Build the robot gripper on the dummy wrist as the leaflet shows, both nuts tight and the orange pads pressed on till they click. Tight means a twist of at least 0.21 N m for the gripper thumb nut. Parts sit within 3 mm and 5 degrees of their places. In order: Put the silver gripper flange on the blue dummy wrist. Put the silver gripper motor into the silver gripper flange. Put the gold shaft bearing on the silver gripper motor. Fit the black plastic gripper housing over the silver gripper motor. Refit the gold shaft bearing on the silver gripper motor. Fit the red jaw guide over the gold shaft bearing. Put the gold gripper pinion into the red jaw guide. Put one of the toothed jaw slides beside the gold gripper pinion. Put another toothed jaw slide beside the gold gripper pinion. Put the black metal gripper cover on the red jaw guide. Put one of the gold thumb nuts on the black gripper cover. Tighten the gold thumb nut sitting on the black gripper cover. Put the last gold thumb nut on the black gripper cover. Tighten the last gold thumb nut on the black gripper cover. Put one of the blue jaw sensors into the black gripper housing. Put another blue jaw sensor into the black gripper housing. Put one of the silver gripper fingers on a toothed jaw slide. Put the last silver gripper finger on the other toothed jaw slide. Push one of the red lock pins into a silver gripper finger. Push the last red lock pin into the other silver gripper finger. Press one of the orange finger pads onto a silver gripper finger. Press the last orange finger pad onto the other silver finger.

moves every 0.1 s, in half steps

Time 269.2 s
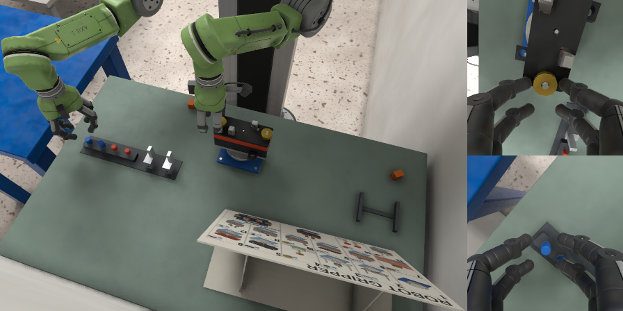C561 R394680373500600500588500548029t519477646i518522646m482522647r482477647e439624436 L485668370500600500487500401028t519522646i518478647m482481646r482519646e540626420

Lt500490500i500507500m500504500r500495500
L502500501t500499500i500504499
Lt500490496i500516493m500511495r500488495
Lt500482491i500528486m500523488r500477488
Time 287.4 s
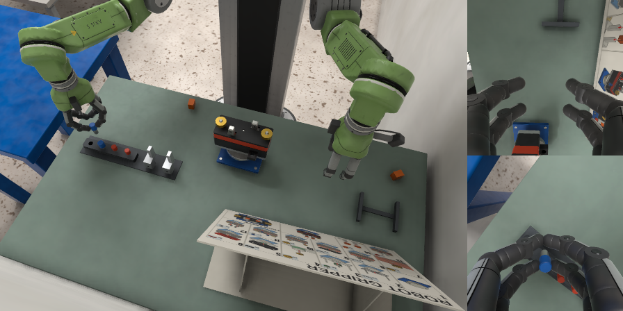C561 R403679380500600500590501543000t519492645i518505643m482513646r482486646e446626444 L557662339500600500470500404048t518532647i518468647m482468647r482532647e554619414

R601456546501522498500t500502499i500498499m500490496r500511496
R607450522501526498500t500502499i500499499r500510496
R614460497501530498500i500499500m500491497
R620474482502532497500t500501500
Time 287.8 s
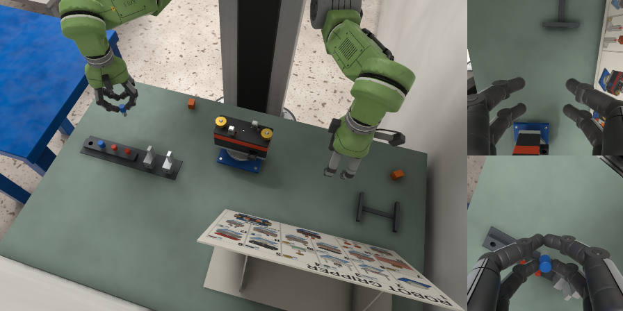C561 R426669386499600499597501525000t519492644i518506643m482514646r482486646e456627455 L557662339500600500470500404048t518532647i518468647m482468647r482532647e554619414

R624488485502534497500
R628496496500536497500
R628500511500536497500r500509496
R627500526500536497500t500497501i500506502m500497500r500503500
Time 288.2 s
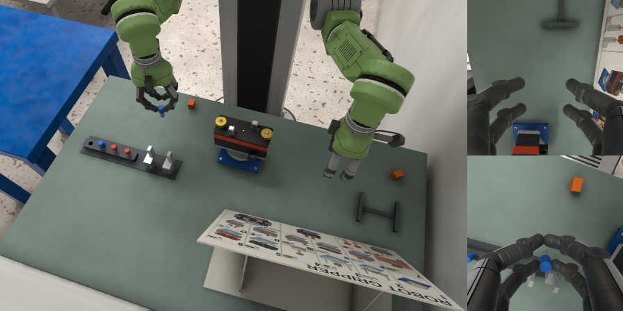C561 R453667385499600500600501499000t519492645i518506644m482514646r482486646e459628458 L557662339500600500470500405048t518532647i518468647m482468647r482532647e554619414

R626500537500536497500
R622500539497534498500t500497501i500505502m500496500
R621500523486526502500r500505499
R619502504474518505500t500499501i500501501m500495499
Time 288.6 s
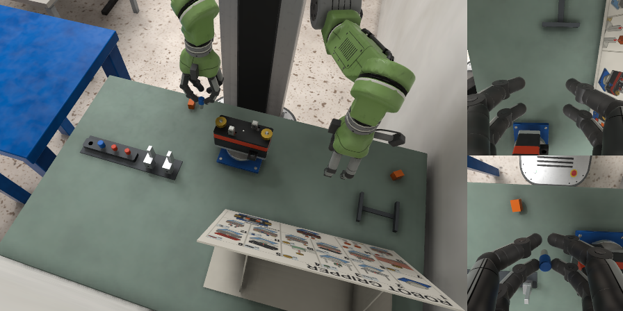C561 R480667391497600495597502475006t519489646i518511646m482514648r482485648e459632463 L557662339500600500470500404048t518532647i518468647m482468647r482532647e554619414

R601502485462510506500m500494499r500506499
R578500472457504510500m500494498r500506498
R552498475464500507500m500493498r500507498
R532498485476498504500m500493497
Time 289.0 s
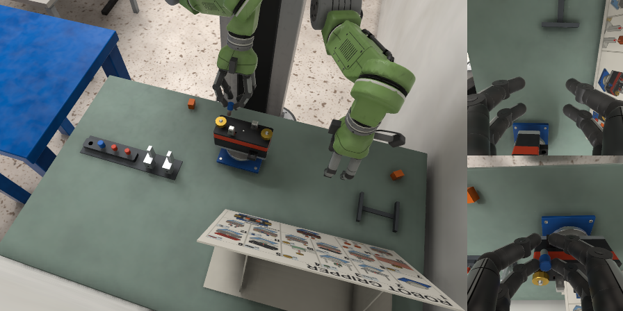C561 R498667386489594468596501470007t519488647i518512647m482514648r482486648e459635462 L557662339500600500470500405048t518532647i518468647m482468647r482532647e554619414

R515498494487500500500r500508497
Rm500492497
Rm500492497r500509497
R499500502
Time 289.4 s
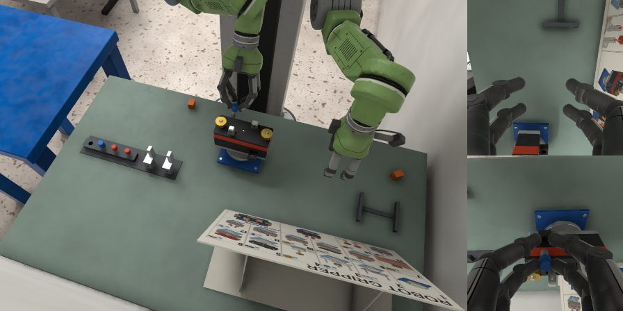C561 R500667385489592463595500470007t519488647i518512647m482514648r482486648e459636462 L557662339500600500470500404048t518532647i518468647m482468647r482532647e554619413

Rm500491496r500510496
hold
Rr500511496
Rm500490496r500511496
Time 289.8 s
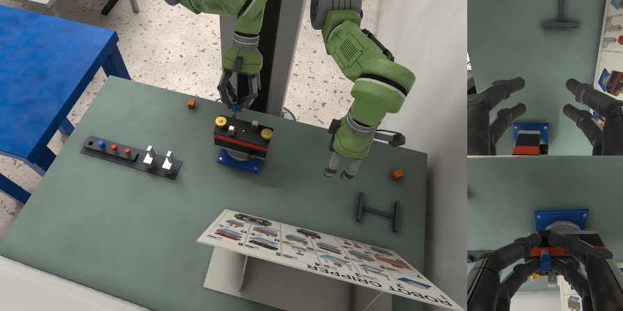C561 R500667385489592463596500470007t519488647i518512647m482514647r482486648e459636462 L557662339500600500470500404048t518532647i518468647m482468647r482532647e554619414

R498500503r500511495
Rm500489496
R498500503r500512495
Rm500488495
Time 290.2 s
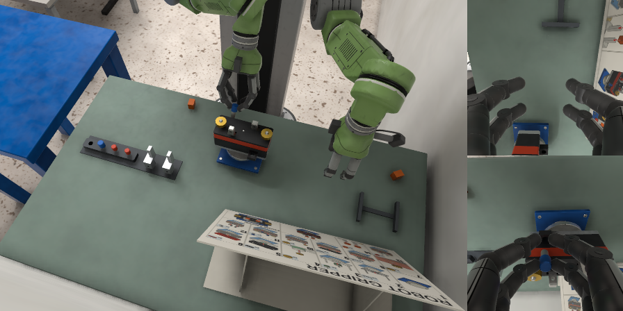C561 R499668385489592463596500470007t519488647i518512647m482514647r482487647e458636463 L557662339500600500470500404048t518532647i518468647m482468647r482532647e554619414

hold
Rr500513495
R499500502m500487495
R499506502500498500500
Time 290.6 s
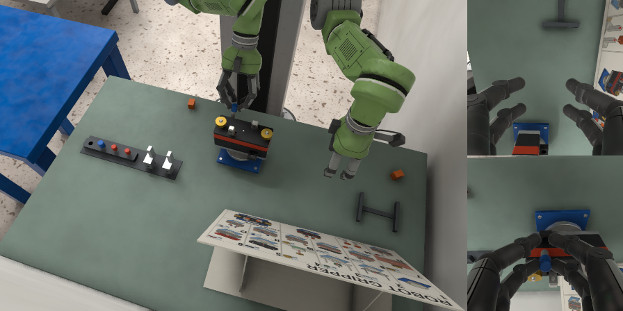C561 R499668385489592463596500471007t519488647i518512647m482514647r482487647e458636463 L557662339500600500470500404048t518532647i518468647m482468647r482532647e554619414

R500510503r500514494
R500510503500500497500m500486495
R500510503
R499510502m500486494r500515494
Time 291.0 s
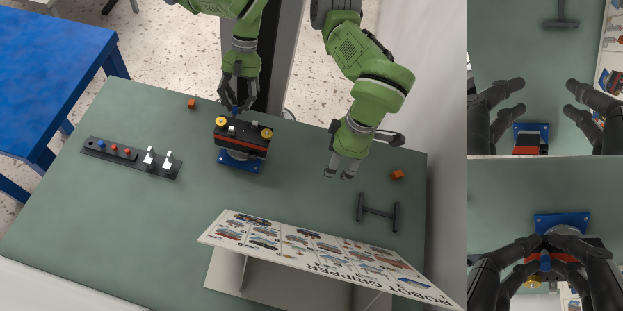C561 R499671385490592463596499471007t519488647i518512647m482514647r482487647e458636463 L557662339500600500470500404048t518532647i518468647m482468647r482532647e554619414

R499510502501498498500m500485494
R500510503
R499510502500500497500r500516494
R499508502m500484494
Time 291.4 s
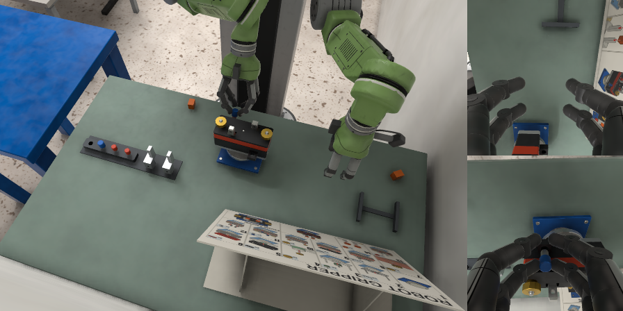C561 R499673385492593464596497471007t519488647i518512647m482513647r482487647e457636464 L557662339500600500470500404048t518532647i518468647m482468647r482532647e554619414

R499508502r500516493
R500506503502498501500m500484493
R500504503503498500500m500483493r500517493
R499500502511500496500
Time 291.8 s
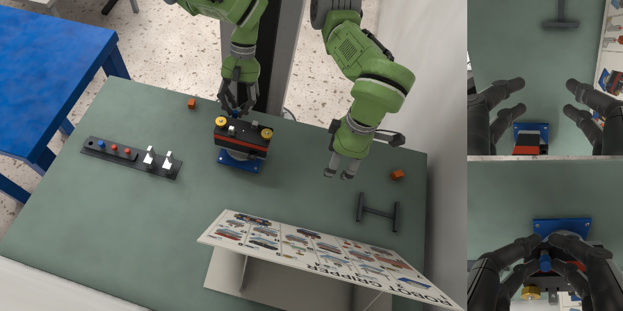C561 R499674385492594466596498472007t519488647i518512647m482513647r482487647e457636464 L557662339500600500470500404048t518532647i518468647m482468647r482532647e554619414

R497496500523500493500
R497494498529500489500m500482492r500518492
R498494496530500491500
R498494493530500491500
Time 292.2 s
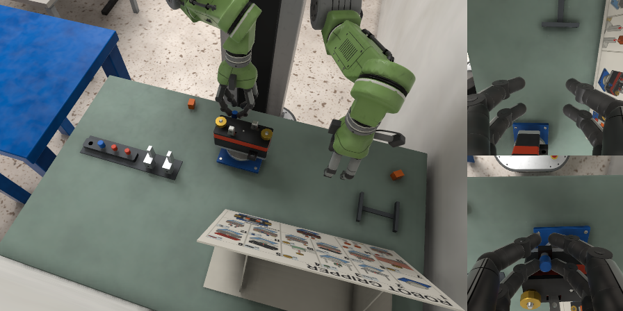C561 R499674384499599486596497472007t519488647i518512647m482513647r482487647e462635457 L557662339500600500470500404048t518532647i518468647m482468647r482532647e554619414

R498494493530500491500
R496494492530500491500m500481492r500519492
R496496492527500491500
R496500495518500494500r500519492
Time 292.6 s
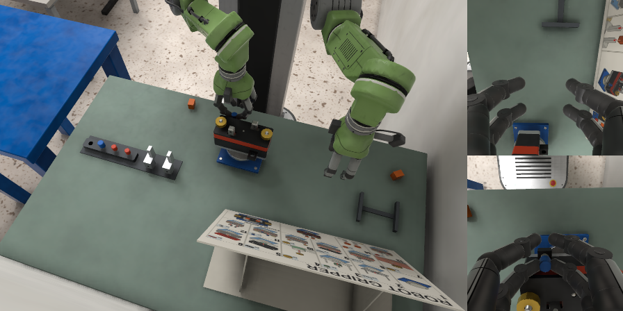C561 R499673382506600508596497471007t519488647i518512647m482512647r482488647e466632447 L557662339500600500470500404048t518532647i518468647m482468647r482532647e554619414

R498502496510500497500m500482492
R498502499r500518492
R497500500
hold
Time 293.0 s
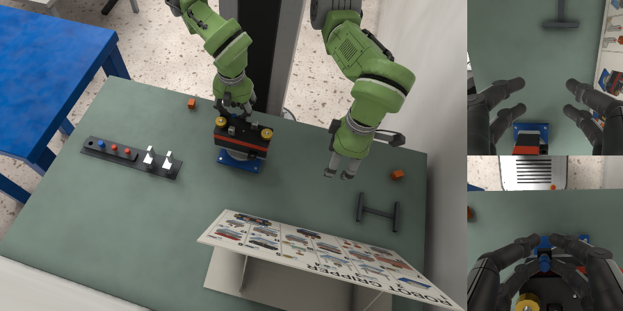C561 R499673382506599511596497471007t519488647i518512647m482512647r482489647e466632444 L557662339500600500470500404048t518532647i518468647m482468647r482532647e554619414

hold
hold
hold
R499500502501500498500
hold
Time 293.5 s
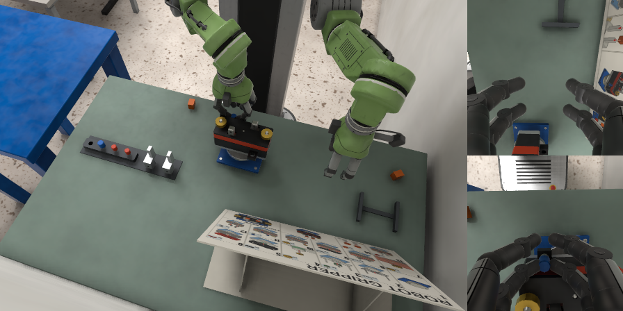C561 R499674382507599511596497471007t519488647i518512647m482512647r482489647e466632444 L557662339500600500470500404048t518532647i518468647m482468647r482532647e554619414

Rr500517491
hold
hold
hold
Rr500517492
